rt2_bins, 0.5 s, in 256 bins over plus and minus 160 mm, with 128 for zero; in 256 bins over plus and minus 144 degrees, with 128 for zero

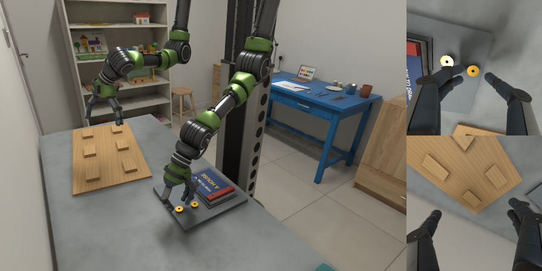R 579 -174 223, 19 5 -98, -47 88 -5, 122, tips 0 -70 146, 12 69 147, -12 69 147. L 566 243 55, 0 0 -100, 100 -10 0, 38, tips 0 28 146, 12 -27 146, -12 -27 147. Base. Camera 957 701 611, -65 -60 -46, -69 73 2

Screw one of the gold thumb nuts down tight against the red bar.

0 128 128 128 128 128 128 9 128 128 128 128 128 128 128 128 128 127 128 125 128 128 128 180 128 128 128 128 128 128 128 128 128 128 128 128
